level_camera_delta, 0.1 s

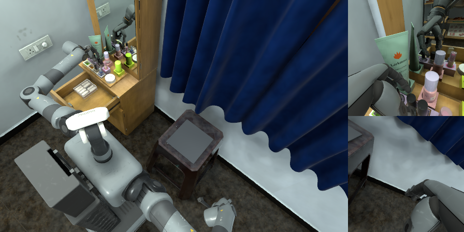R 365 1234 185, -1 100 0, 85 0 53, 96, tips 17 -13 122, 29 106 123, 6 107 125, -18 107 121. L -382 1128 1066, 48 88 1, 15 -7 -99, 16, tips 16 -24 124, 25 -69 125, 6 -44 73, -13 -41 64. Base. Camera 1365, 10 86 50, 99 -11 0

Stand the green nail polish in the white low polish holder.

R500500500 L490478491500500498499t500500500i500500500m500500502r500501503 B500500500
